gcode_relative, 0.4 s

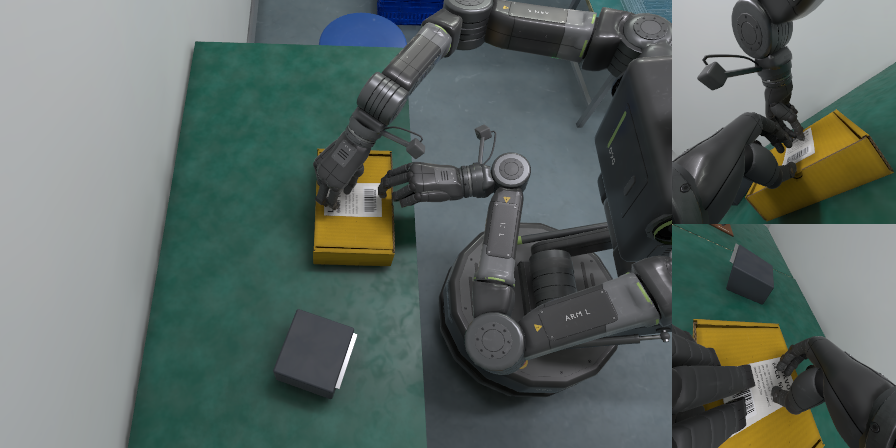R 611 5 859, 2 1 -100, 70 72 2, 24, tips 16 28 123, 24 67 125, 6 67 125, -10 41 62, -22 40 57. L 511 4 875, 64 2 -77, -77 -6 -64, 21, tips 15 -29 124, 24 -65 126, 6 -65 125, -10 -40 66, -22 -39 60. Base. Camera 635 533 1818, -2 -44 -90, -100 -2 3

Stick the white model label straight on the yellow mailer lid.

T1 G91 G1 X0.0 Y0.0 Z0.0 A0.0 B0.0 C0.0 S27.0
T1 M100 (middle) 0.0 1.2 0.3
T1 M100 (ring) 0.0 -0.1 1.1
T1 M100 (little) -0.3 -1.0 0.9
T2 G91 G1 X0.1 Y-1.3 Z0.0 A0.0 B0.0 C0.0 S20.8
